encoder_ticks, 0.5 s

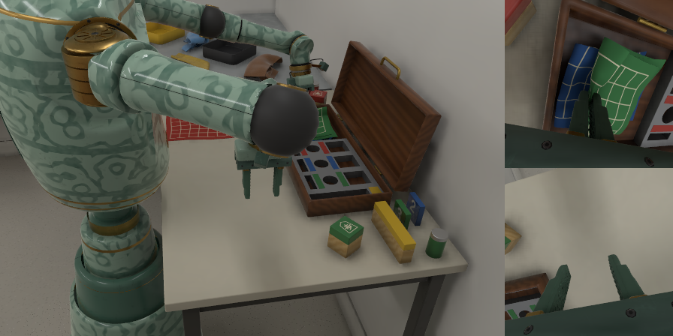R joints 98 49 -117 131 -130 83 -24, 328 -198 943, -1 0 -100, -100 9 0, 52. L joints 69 26 -72 33 -114 82 -26, 609 295 852, 7 -28 -96, -6 -96 28, 4. Torso joints 381. Base. Camera 103 -958 1537, 21 80 -56, 97 -25 1
3159,2610,712,3542,571,2993,1769,52,2835,2344,1227,2423,749,2977,1753,4,381,0,0,2048

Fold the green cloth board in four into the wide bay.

3159,2610,712,3542,571,2993,1769,52,2853,2385,1220,2466,749,3008,1750,30,381,0,0,2048
